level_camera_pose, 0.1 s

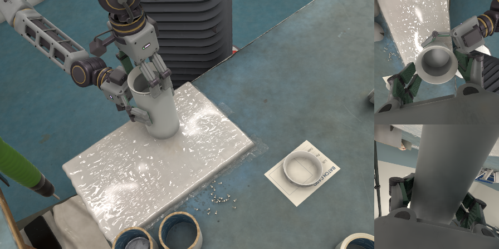R -149 630 473, 85 -1 -53, 53 0 85, 89. L -155 537 478, -1 100 0, -67 -1 74, 88. Camera 742, -10 84 54, 99 12 0
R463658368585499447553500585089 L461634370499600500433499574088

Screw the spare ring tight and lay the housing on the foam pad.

R463657368585499447553499585079 L461634369499600501432499574099
